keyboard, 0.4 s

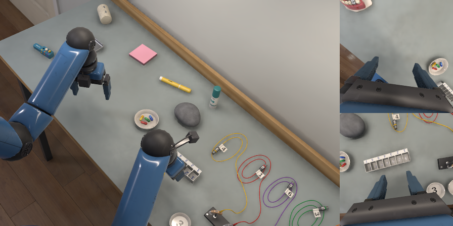R 81 979 553, 22 94 26, 68 4 -73, 54. L -175 966 811, 5 100 3, 99 -4 -15, 94. Camera 1053, 6 79 61, 100 -8 0

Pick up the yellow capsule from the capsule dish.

R> a32 f10 w67 i8 q7 l10 x43
